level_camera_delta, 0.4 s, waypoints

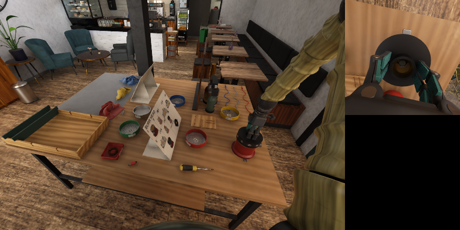R 481 646 604, 0 100 0, -33 0 -94, 66. Base. Head -16 40. Camera 818, 0 64 77, 100 0 0

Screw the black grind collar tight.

R500500500501401500500 B500500500 E500500
